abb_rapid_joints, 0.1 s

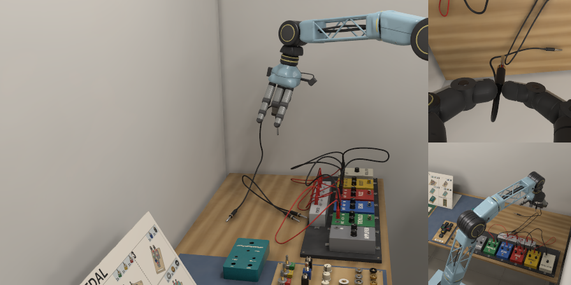R joints 20 26 1 68 6 74 -111, 802 -226 303, 22 5 -98, -2 100 4, 4, tips 0 -15 159, 30 107 171, 0 13 161, -30 103 173. Torso joints 320. Base. Camera 241 1500 722, 41 -87 -27, -91 -41 -5
MoveAbsJ [20.1,26.3,1.4,68.5,6.1,74.4,-111.2], vmax, fine, tool0;
g_MoveTo 4.2;
Set_thumb [0.0,-15.0,158.9];
Set_index [30.3,106.7,171.2];
Set_middle [0.0,12.5,160.6];
Set_ring [-30.3,102.9,173.5];
Set_torso [320.1];
Set_base [0.0,0.0,0.0];

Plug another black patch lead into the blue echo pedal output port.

MoveAbsJ [20.5,26.4,1.4,63.8,6.3,78.0,-110.7], vmax, fine, tool0;
g_MoveTo 0.0;
Set_thumb [0.0,-1.3,150.3];
Set_index [30.3,108.6,170.3];
Set_middle [0.0,-8.6,147.2];
Set_ring [-30.3,107.7,170.1];
